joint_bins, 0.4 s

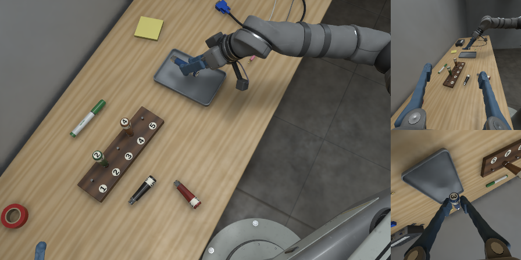R joints 64 36 -66 106 -145 77 -149, 619 -45 100, 48 43 -76, -30 90 32, 22. L joints -25 26 75 140 -96 103 -84, 289 381 260, 75 -61 -25, -66 -67 -34, 124. Camera 153 200 958, 32 -17 -93, -52 -86 -2

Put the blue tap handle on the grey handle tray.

160 128 62 127 112 102 143 41 128 128 128 128 128 128 128 255
